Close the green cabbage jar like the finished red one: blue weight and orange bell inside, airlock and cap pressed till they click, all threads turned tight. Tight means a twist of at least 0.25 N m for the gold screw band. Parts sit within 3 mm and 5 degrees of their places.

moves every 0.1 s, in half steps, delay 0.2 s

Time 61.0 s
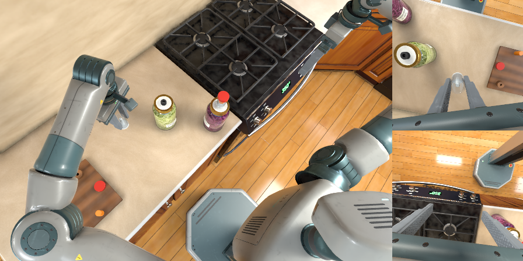C568 R613650376500600500430500429128e688604342 L452675326500600500464500407034e437625244

L609456578
L600466571
L584476561
L562494543
L542508527
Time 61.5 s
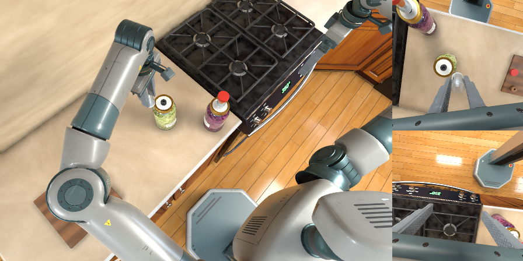C568 R613650376500600500430500429128e688604342 L474666343500600500464500407034e453617262

L524522513
L510528505
L504524499
hold
hold
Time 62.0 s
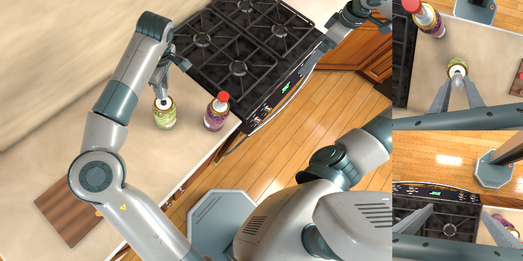C568 R613650375500600500430500429128e688604342 L483668349500600500464500407034e459618269

hold
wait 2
L500500497
L500504497
L500510497
L500512494
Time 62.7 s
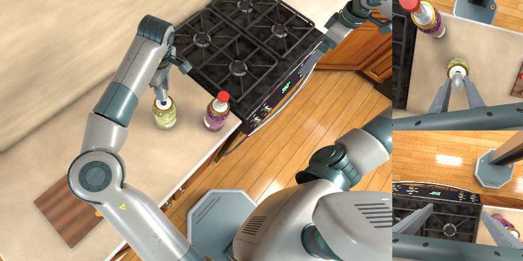C568 R613650376500600500430500429128e688604342 L483670349500600500464500407034e458619269

L500512494
L500512494
L499512496
L500512497
L500512497
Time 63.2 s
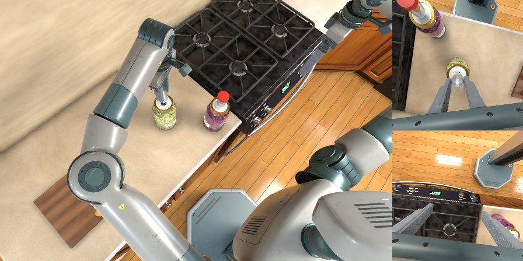C568 R613650376500600500430500429128e688604342 L483672349500600500464500407034e457620269

L500512497
L500512497
L500512497
L500512497
hold
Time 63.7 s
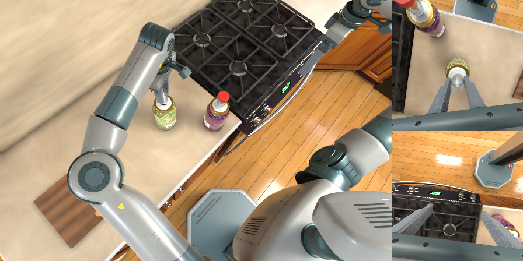C568 R613650376500600500430500429128e688604342 L483675349500600500464500407034e457622269

hold
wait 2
L500504497
L500512497
L500516497
L500522497
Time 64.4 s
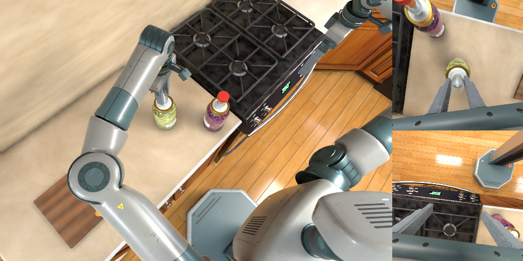C568 R613650375500600500430500429128e688604342 L483677349500600500464500407034e456623269

hold
hold
L500514497
L500506497
L500498497
